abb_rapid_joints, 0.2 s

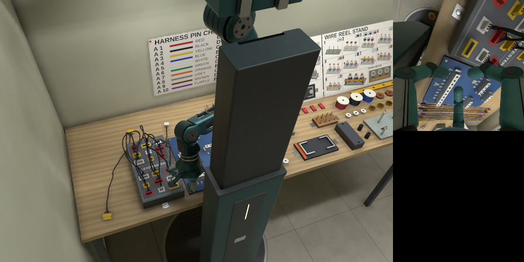R joints -103 -28 117 25 -81 103, 36 135 863, 24 1 -97, 97 -5 24, 37, tips 0 -27 136, 23 13 136, -23 13 136. Torso joints 828. Base. Camera -630 386 1924, 61 -26 -75, -38 -93 2
MoveAbsJ [-103.5,-27.8,116.7,25.0,-80.7,103.4], vmax, fine, tool0;
g_MoveTo 37.0;
Set_thumb [0.0,-27.2,136.3];
Set_index [22.9,13.2,136.1];
Set_middle [-23.1,13.3,136.4];
Set_torso [827.9];
Set_base [0.0,0.0,0.0];

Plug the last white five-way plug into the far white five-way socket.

MoveAbsJ [-106.3,-32.2,120.2,25.0,-78.8,105.6], vmax, fine, tool0;
g_MoveTo 36.6;
Set_thumb [0.0,-27.1,136.0];
Set_index [22.8,12.9,136.7];
Set_middle [-23.4,13.4,136.5];
